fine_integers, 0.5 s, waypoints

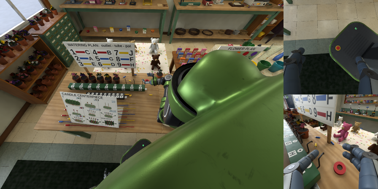R 558 -522 961, 95 3 -31, 9 -98 16, 60, tips 0 -40 146, 12 38 146, -12 38 146. L 160 231 572, 30 -34 -89, -78 -62 -3, 126, tips 0 75 145, 12 -74 147, -12 -74 147. Base. Head -42 57. Camera 105 -56 1677, 39 -36 -85, -67 -75 0
55815,-52185,96086,24631,2554,17991,6041,0,-3957,14558,1152,3798,14628,-1152,3790,14614,15962,23136,57164,25956,-12691,6460,12610,0,7517,14544,1152,-7407,14654,-1151,-7407,14654,0,0,0,-7288,9997

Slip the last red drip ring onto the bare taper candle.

58074,-56570,88676,24616,2418,17900,6069,0,-3913,14478,1152,3834,14631,-1151,3827,14618,15952,23148,57145,25951,-12689,6456,12610,0,7517,14544,1152,-7410,14652,-1152,-7410,14652,-18,2,3,-7283,9997
